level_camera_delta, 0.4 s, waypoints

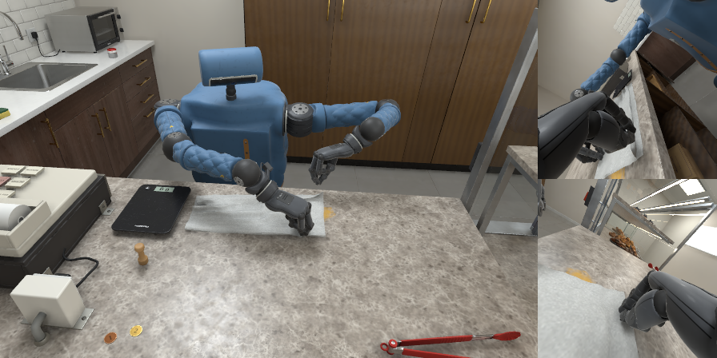R 91 634 699, 27 96 -3, 86 -26 -45, 0, tips 16 42 123, 24 51 125, 6 48 124, -14 42 57. L 153 600 889, -27 92 -27, 95 30 7, 0, tips 16 -41 123, 24 -52 125, 6 -51 124, -13 -42 59. Camera 1552, 0 56 83, 100 0 0

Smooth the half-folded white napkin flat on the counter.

R499498501500500500500t501509497i499492497m500497499r500500500 L495499496t501498499i500502499m500502500r500500501
